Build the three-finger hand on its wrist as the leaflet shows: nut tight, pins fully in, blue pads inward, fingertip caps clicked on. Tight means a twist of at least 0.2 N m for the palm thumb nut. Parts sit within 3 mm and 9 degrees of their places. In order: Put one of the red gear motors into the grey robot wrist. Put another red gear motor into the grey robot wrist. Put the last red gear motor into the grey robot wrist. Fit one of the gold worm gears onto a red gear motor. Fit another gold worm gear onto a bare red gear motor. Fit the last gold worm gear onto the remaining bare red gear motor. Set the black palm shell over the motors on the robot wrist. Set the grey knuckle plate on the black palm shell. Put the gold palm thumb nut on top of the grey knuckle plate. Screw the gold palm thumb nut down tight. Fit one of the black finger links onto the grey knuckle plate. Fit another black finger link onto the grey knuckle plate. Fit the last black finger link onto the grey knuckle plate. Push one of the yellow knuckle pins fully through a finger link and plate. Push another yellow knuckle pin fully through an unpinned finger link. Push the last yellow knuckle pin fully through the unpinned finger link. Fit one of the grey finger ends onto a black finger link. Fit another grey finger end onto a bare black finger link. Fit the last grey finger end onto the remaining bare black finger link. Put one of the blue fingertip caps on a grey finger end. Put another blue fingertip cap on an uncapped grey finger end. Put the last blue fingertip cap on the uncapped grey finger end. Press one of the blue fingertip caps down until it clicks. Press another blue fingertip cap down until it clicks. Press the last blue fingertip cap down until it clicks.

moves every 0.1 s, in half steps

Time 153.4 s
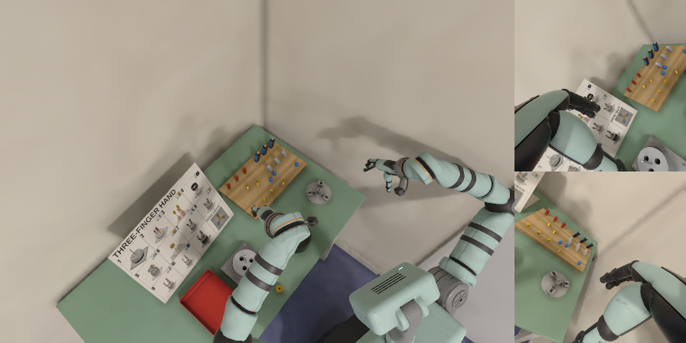C559 R595748389500600500441500581081t513490603i518589604m503590605e677732358 L505732341500600500559500419081t513510603i518411604m503410605e485722264

R501496497 L501498497
R501492497 L501492494
R501480494e498488504 L503480493e506478491
R502466492503500501500e498474501 L503466493503500501500e513458483
R504454491e501460497 L504452491e516448483
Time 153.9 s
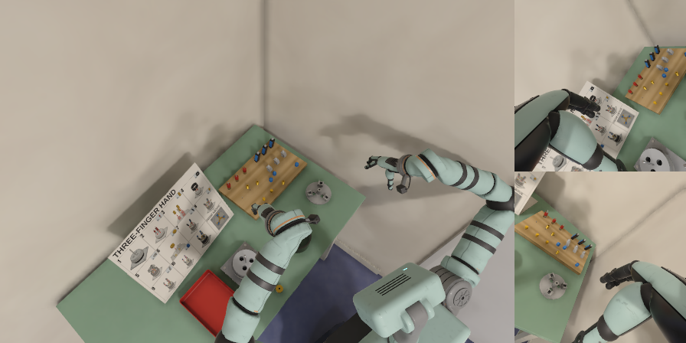C559 R595743388500600501441499581081t513490603i518589604m503590605e677730358 L506727340500600501559501419081t513510603i518411604m503410605e487717262

R505448492e496456498 L504448491e517448489
R502446496e496454498 L501448494e516448492
R499452498e496454498 L499454498e516452495
R497458499e497454495 L497456499e513456494
R499462498e500458496 L497462499e510462496
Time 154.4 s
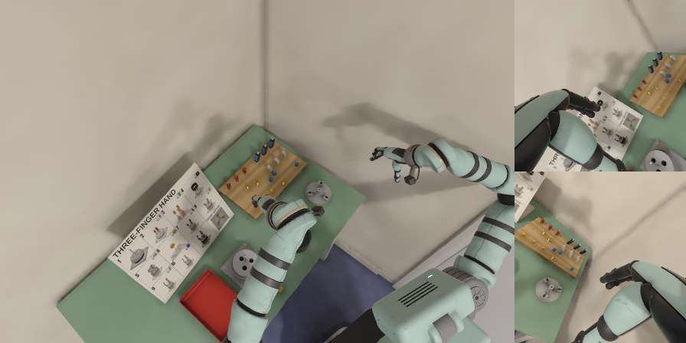C559 R596730388500600501441499581081t513490603i518589604m503590605e677717357 L506713339500600501559501419081t513510603i518411604m503410605e492702258

R501460497e500458496 L499462498e510460496
R501458497e500456496 L501460497e510458496
R499456498e498454497 L501456497e512456497
R499458498e498456497 L501458497e511458498
R499458498e496458498 L498458497e511460498
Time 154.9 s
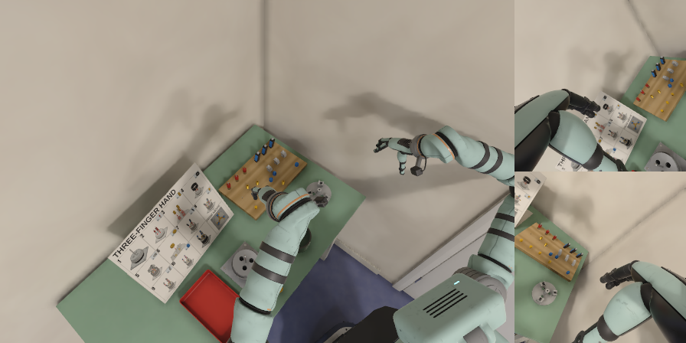C559 R596719388500600501441499581081t513490603i518589604m503590605e677705355 L506702340500600501559501419081t513510603i518411604m503410605e495690256

R497460499e496462498 L497462499e509464499
R497464499e497464499 L497466499e508466502
R499462498500500500500e496464500 L497464499e508464502
R499462498e496464500 L499464498500500500500e508462502
R499470498e498466501 L499472498e504466500
